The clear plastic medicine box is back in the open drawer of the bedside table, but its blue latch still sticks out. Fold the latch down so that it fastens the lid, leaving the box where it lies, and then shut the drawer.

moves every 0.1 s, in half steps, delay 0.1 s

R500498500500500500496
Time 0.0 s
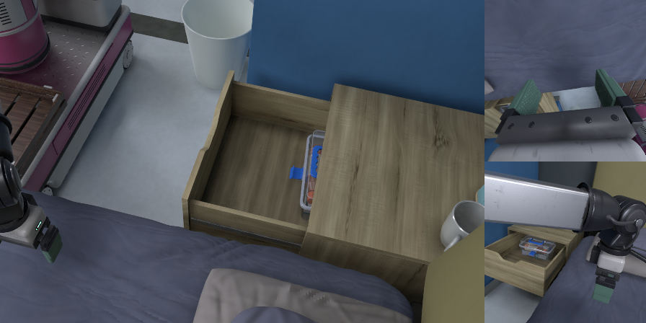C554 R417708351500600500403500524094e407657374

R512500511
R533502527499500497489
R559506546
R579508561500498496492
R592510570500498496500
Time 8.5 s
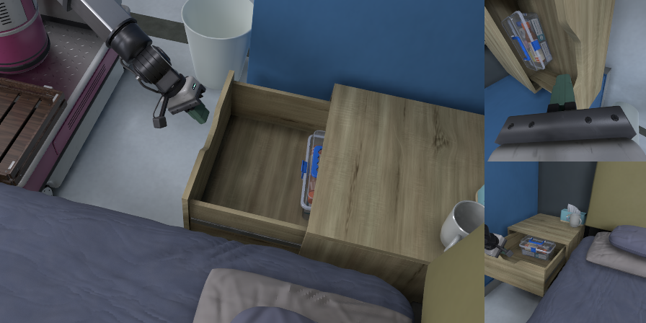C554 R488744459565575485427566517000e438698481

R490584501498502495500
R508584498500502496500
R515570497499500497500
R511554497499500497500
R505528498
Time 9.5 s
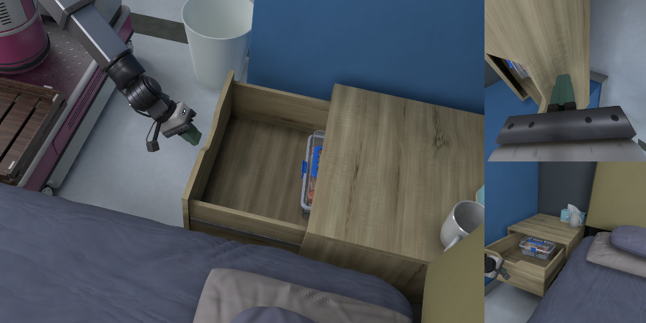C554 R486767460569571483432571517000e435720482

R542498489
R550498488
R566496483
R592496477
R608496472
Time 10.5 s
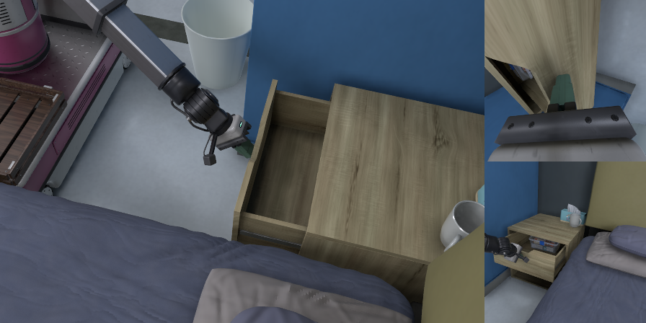C554 R524767450568571483431570517000e469722472

R615498469
R614498470
R609498470
R601498473
R580498477
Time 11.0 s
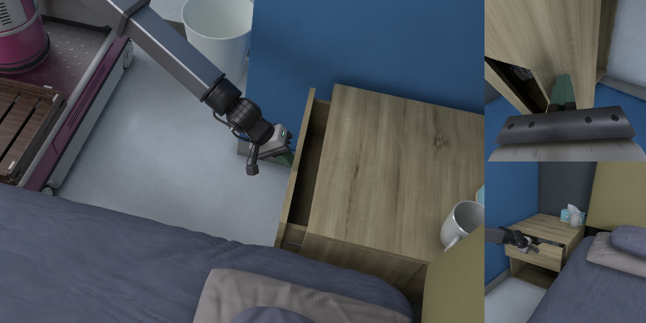C554 R550767444568571483431570517000e494723465

R560498482
R543498487
R539498487
R536498488
R536498488
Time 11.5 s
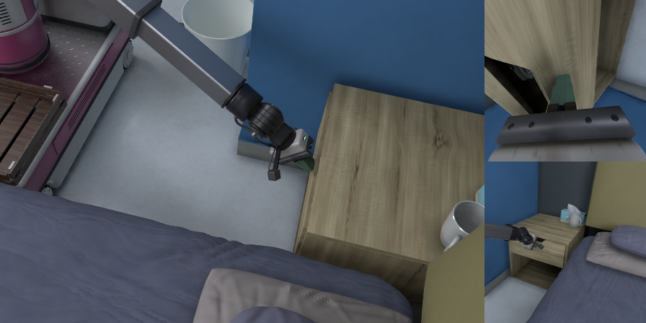C554 R562767441568571483431570517000e507723461

R525498491
hold
hold
hold
hold
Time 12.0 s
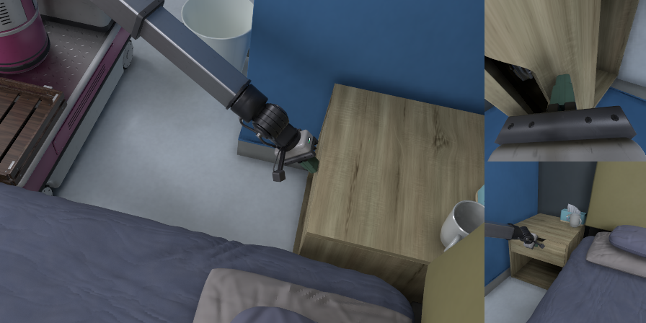C554 R564767441568571483431570517000e510723461

R495494497
R473490504499500497518
R446480512
R427470517500500500540
R419458520500500500540
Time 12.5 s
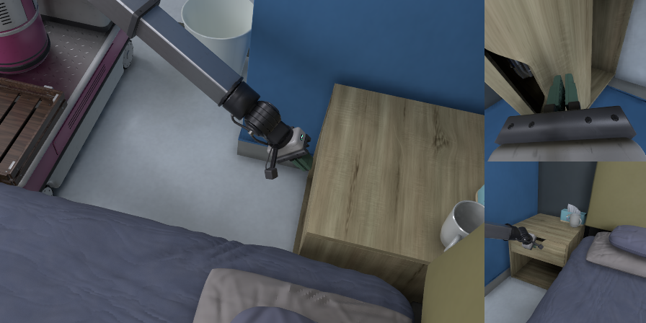C554 R557765442569571483431571517021e505722462

R416452521500500500540
R419450520501500498535
R424454518501500498520
R440464515500500500500
R458474511
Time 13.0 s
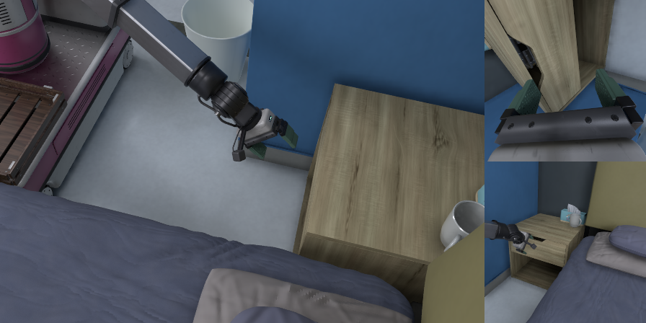C554 R537754447569570483432571517094e485712467

R478486504
hold
hold
hold
R499496502
hold
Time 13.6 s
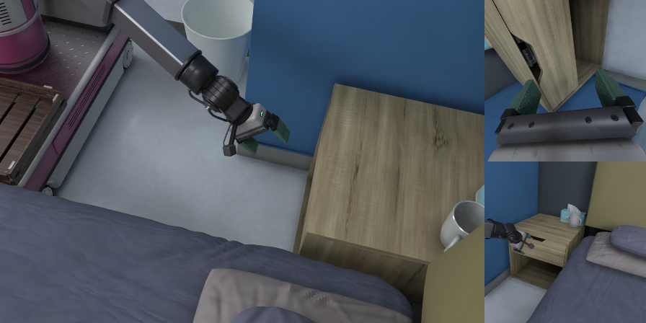C554 R533752448569571483431571517094e480709469

R499496502
R499496502
hold
hold
hold
hold
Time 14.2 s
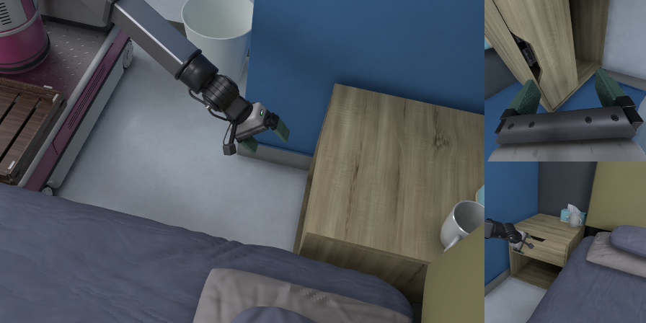C554 R533752448569571483431571517094e480709469

hold
hold
hold
hold
hold
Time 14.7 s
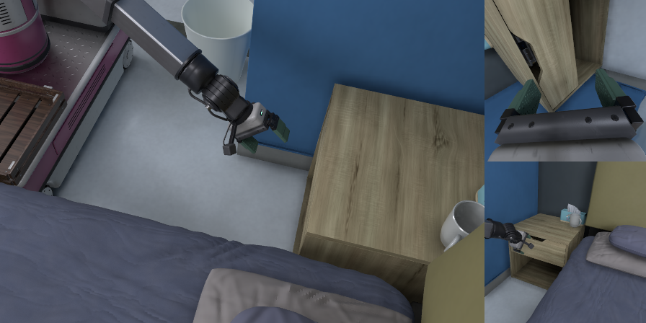C554 R533752448569571483431571517094e480709469

done
